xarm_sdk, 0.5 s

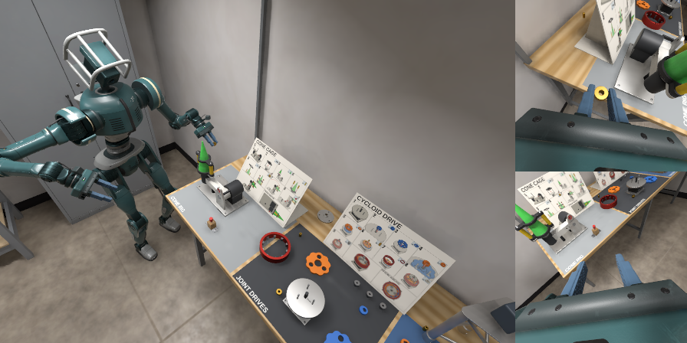R 434 -353 299, 67 46 -58, 57 -83 0, 53. L 444 292 166, 76 -6 -64, -9 -100 0, 23. Base. Camera 1269 -680 1088, -35 65 -67, 86 51 5
right.set_servo_cartesian([433.8, -352.6, 299.3, 179.9, -54.6, 34.5])
right.set_gripper_position(406)
left.set_servo_cartesian([443.9, 292.2, 166.4, -179.6, -50.0, -5.3])
left.set_gripper_position(181)
base.move(0.0, 0.0, 0.0)

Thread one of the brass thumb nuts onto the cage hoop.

right.set_servo_cartesian([434.0, -352.9, 298.8, 179.9, -54.7, 34.5])
left.set_servo_cartesian([444.3, 291.9, 166.4, -179.5, -50.0, -5.4])
left.set_gripper_position(104)
base.move(11.7, -85.8, 12.7)
